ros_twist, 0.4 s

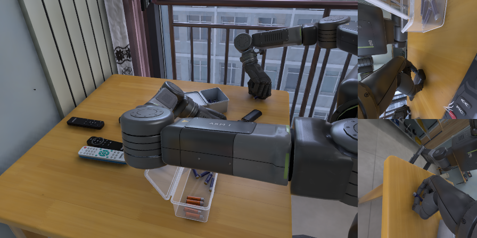R 465 -291 -3, -1 25 -97, -98 19 6, 0, tips 18 36 105, 19 57 107, 6 44 70, -10 40 62, -21 39 56. L 430 8 13, -5 -65 -76, 100 -8 0, 17, tips 13 -26 123, 14 -70 125, 7 -45 62, -10 -43 55, -22 -42 51. Base. Camera 54 589 573, 56 -59 -58, -75 -66 -5

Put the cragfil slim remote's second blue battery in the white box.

right_twist: {linear: {x: -0.001, y: 0.002, z: 0.008}, angular: {x: 0.00, y: 0.00, z: 0.00}}
right_gripper: {position: 0.000}
right_thumb: {thumb_x: -0.001, thumb_y: -0.003, thumb_z: 0.002}
right_index: {index_x: 0.000, index_y: -0.001, index_z: 0.003}
right_middle: {middle_x: 0.000, middle_y: 0.000, middle_z: -0.003}
right_ring: {ring_x: 0.000, ring_y: 0.001, ring_z: -0.003}
right_little: {little_x: 0.000, little_y: 0.001, little_z: -0.003}
left_twist: {linear: {x: 0.000, y: 0.000, z: 0.000}, angular: {x: 0.00, y: 0.00, z: 0.00}}
left_gripper: {position: 0.002}
left_thumb: {thumb_x: 0.000, thumb_y: 0.000, thumb_z: 0.000}
left_index: {index_x: 0.000, index_y: 0.000, index_z: 0.000}
left_middle: {middle_x: 0.000, middle_y: 0.000, middle_z: 0.000}
left_ring: {ring_x: 0.000, ring_y: 0.000, ring_z: 0.000}
left_little: {little_x: 0.000, little_y: 0.000, little_z: 0.000}
cmd_vel: {linear: {x: 0.000, y: 0.000}, angular: {z: 0.000}}
